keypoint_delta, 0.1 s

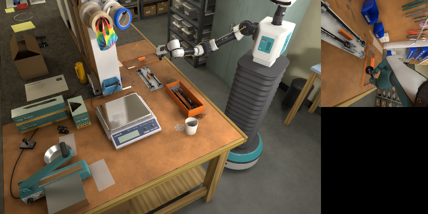R 2 982 1635, 2 79 62, -100 0 3, 0, tips 15 37 125, 16 57 126, 6 44 67, -10 41 59, -21 41 53. Base. Camera 1120, 0 69 72, 100 0 0

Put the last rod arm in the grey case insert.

R500500499501499501501499501t501507498i501493498m500500500r500500500l501500500 B479468524
